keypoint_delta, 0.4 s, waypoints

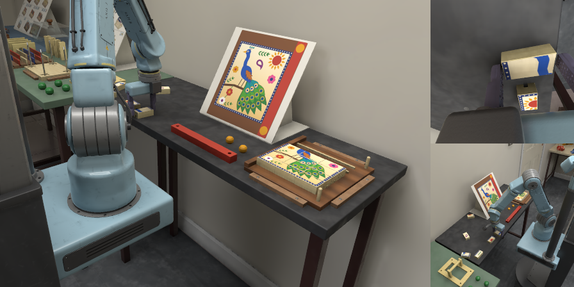R -188 421 1092, 1 100 0, -78 1 -63, 64. Base. Camera 443, 2 45 90, 100 -4 0

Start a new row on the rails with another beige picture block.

R500500500470500476530499525 B500500500
